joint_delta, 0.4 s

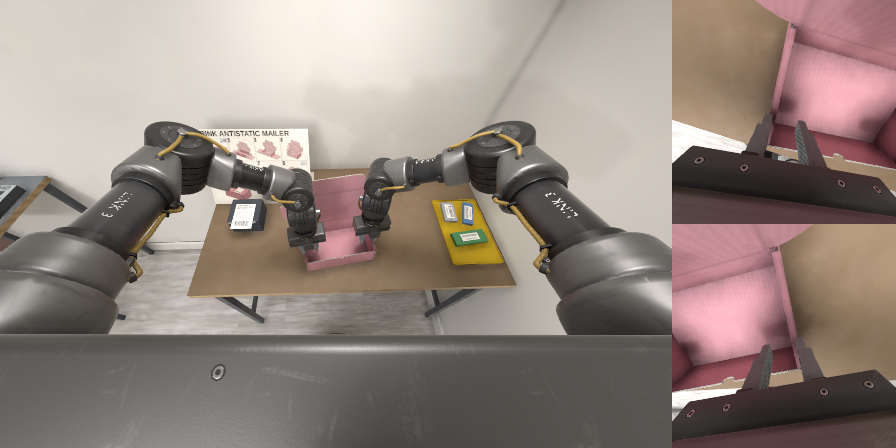R joints 80 9 -120 83 -58 -6 -28, 501 -112 90, 0 -1 -100, 20 -98 1, 33. L joints 80 8 -120 90 -58 -11 4, 461 90 90, 1 0 -100, 20 -98 0, 33. Torso joints 898. Base. Head 0 57. Camera 117 0 780, 54 0 -84, 0 -100 0

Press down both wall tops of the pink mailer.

R481483495459512508483500 L480485500453506508475500 T499 B500500500
